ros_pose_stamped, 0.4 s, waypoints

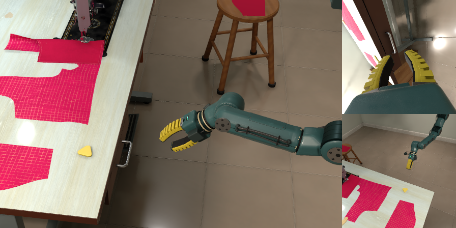R 446 -119 768, 72 0 -70, -70 -1 -72, 32. Camera 343 943 1910, 7 -72 -69, -99 -12 3
pose: {position: {x: 0.4457, y: -0.1194, z: 0.7682}, orientation: {x: -0.654, y: 0.648, z: -0.276, w: 0.275}}
gripper: {position: 0.0315}

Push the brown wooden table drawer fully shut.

finished: true
